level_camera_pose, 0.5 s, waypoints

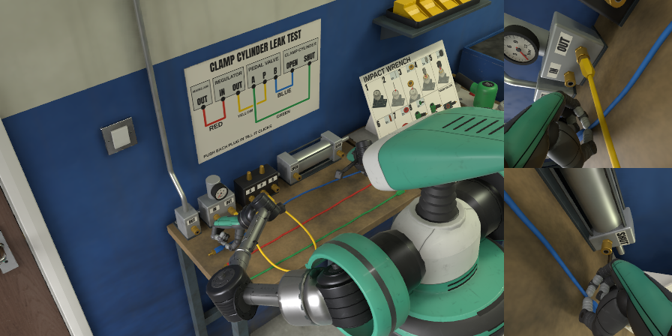R 311 1139 1388, 42 88 20, -40 -1 91, 0, tips 18 38 107, 19 54 108, 7 43 72, -10 41 64, -21 39 58. L -152 1139 1062, -34 88 -32, 71 2 -71, 0, tips 17 -39 106, 20 -53 107, 6 -43 72, -10 -41 64, -21 -39 58. Base. Camera 1139, -4 62 78, 100 6 0
R578785597542588520460499591000t500500500i500500500m500500500r500500500l500500500 L462785515466588468571502429000t500500500i500500500m500500500r500500500l500500500 B500500500

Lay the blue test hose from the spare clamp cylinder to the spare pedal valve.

R577777596543588519460499591000t502518488i504483488m500500494r500500494l500500496 L463777515466588467570501429000t503480486i504518487m500500494r500500495l501499496
